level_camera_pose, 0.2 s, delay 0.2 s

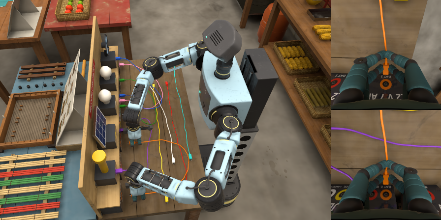R -154 1183 716, 0 100 0, 13 0 -99, 0, tips 19 -2 130, 19 7 132, -19 11 130, -19 -11 131. L -122 1181 441, 0 100 1, 12 1 -99, 0, tips 19 4 129, 19 -5 130, -19 -11 131, -19 12 131. Base. Camera 1229, 0 79 62, 100 0 0
R461796429500600500513500401000t500500500i500500500m500500500r500500500 L470795360500600501512501401000t500500500i500500500m500500500r500500500 B500500500

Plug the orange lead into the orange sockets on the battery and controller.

R454796428500600500514500401000t500533472i500452450m500454458r500546457 L462796359500600502512502401000t500470477i500543456m500548456r500452456
